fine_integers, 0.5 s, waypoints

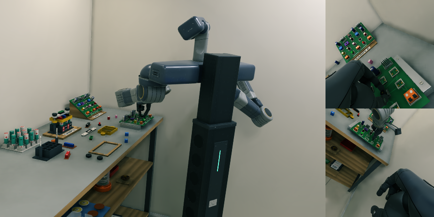R 296 -371 162, 0 0 -100, 82 57 0, 11, tips 14 28 124, 15 66 125, 7 43 74, -10 40 66, -21 39 60. L 562 -50 45, 11 4 -99, -83 -54 -11, 2, tips 15 -33 124, 16 -56 125, 6 -45 63, -10 -43 56, -22 -41 51. Base. Camera -1182 1041 650, 79 -56 -26, -56 -82 9
29586,-37070,16212,-14517,-27828,-40,1145,1442,2807,12381,1546,6580,12493,652,4324,7421,-990,4023,6602,-2104,3883,5980,56205,-5020,4459,-26844,14553,-1220,246,1548,-3324,12418,1602,-5626,12536,640,-4514,6286,-1012,-4334,5568,-2183,-4148,5084,0,0,0

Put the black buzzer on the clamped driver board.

29586,-37062,16216,-14536,-27841,-81,1153,1453,2789,12384,1577,6473,12484,647,4334,7442,-996,4019,6588,-2079,3877,5988,56184,-5053,4255,-26852,14546,-1222,12,1545,-3672,12369,1652,-5327,12485,636,-4517,6279,-1025,-4364,5543,-2142,-4147,5087,-1,-3,-4
